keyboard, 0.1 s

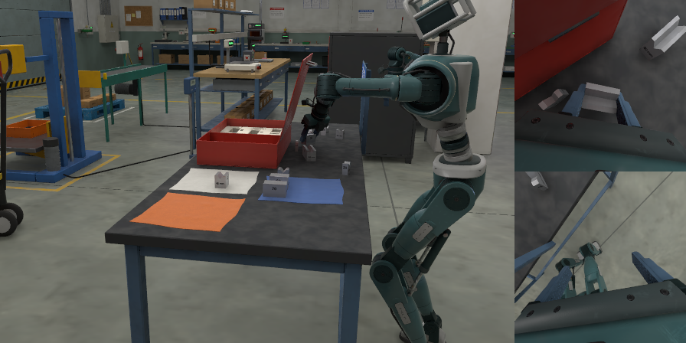R 608 323 2219, 1 100 -1, 70 0 72, 110. L 221 461 2086, -26 86 43, 85 -1 53, 50. Base. Camera 503, 0 28 96, 100 -1 0

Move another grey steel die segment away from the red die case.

L> d7 r13 s15 x10
